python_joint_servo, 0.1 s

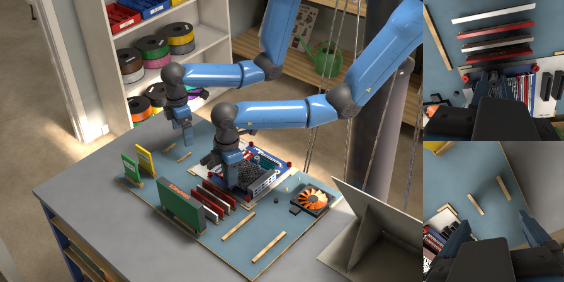R joints 22 8 101 0 -109 -2, 451 -369 82, 0 0 -100, -34 -94 0, 94. L joints -37 29 70 0 -98 18, 501 -106 79, 0 0 -100, -34 -94 0, 22. Torso joints 790. Base. Camera 1230 687 1088, -50 -59 -63, -71 70 -9
right.servo_j([0.390, 0.139, 1.758, 0.001, -1.900, -0.042])
right.gripper.move(0.094)
left.servo_j([-0.651, 0.503, 1.215, 0.002, -1.713, 0.310])
left.gripper.move(0.022)
torso.move(0.790)
base.move(0.000, 0.000, 0.000)

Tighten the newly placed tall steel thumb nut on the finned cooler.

right.servo_j([0.389, 0.141, 1.754, 0.001, -1.899, -0.041])
left.servo_j([-0.666, 0.473, 1.258, 0.000, -1.733, 0.323])
left.gripper.move(0.021)
